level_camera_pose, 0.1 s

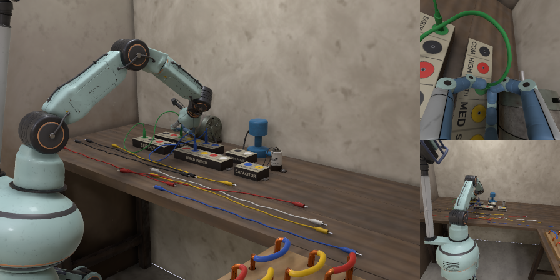R -120 494 1970, -36 64 68, 86 -6 50, 6, tips 0 -16 134, 6 5 132, -6 7 132. Base. Camera 560, 0 26 96, 100 1 0
R470623742464564568586494550006t500500500i500500500m500500500 B500500500

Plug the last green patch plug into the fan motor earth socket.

R470625742465564568586494550000t500512492i489492491m509492491
